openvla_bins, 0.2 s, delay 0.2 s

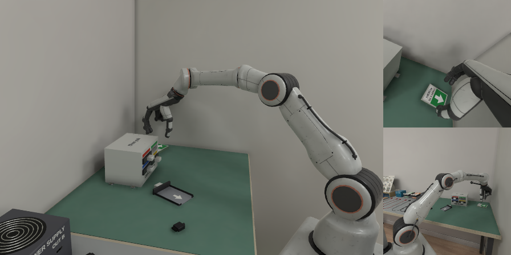R -155 19 1242, -6 95 30, -88 -19 44, 80, tips 21 16 176, 34 116 178, 9 117 178, -14 57 94, -30 56 84. Base. Camera 1251, 6 -96 -27

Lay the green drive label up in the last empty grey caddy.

127 138 131 128 128 128 150 128 128 128 128 128 128 128 128 128 128 128 128 128 128 128 128 128 128
